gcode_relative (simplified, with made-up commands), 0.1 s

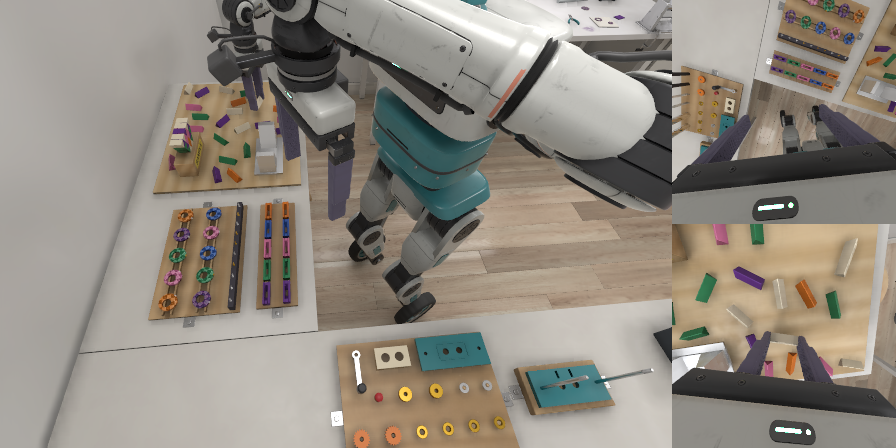R 311 -474 905, 0 0 -100, -68 -73 0, 50. L 423 123 1168, 0 0 -100, 0 -100 0, 128. Base. Camera 569 419 1532, -30 -47 -83, -86 52 2

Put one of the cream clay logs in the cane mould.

T1 G91 G1 X1.7 Y6.0 Z14.9 A0.0 B-0.1 C-3.7 S46.8
